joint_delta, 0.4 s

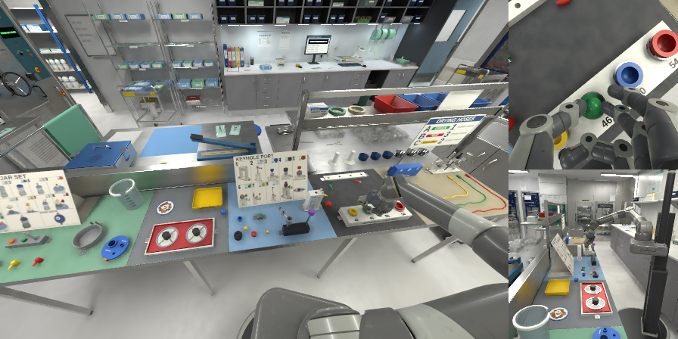R joints 74 71 71 97 -106 63 120, 658 -316 82, 34 -14 -93, -38 -92 0, 21, tips 0 -23 177, 30 31 178, 0 22 179, -30 -25 119. Torso joints 864. Base. Camera 21 174 839, 71 15 -68, 21 -98 0

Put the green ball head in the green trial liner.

R500500500500500500500530t500480498i500517500m500514499r500500500 B500500500
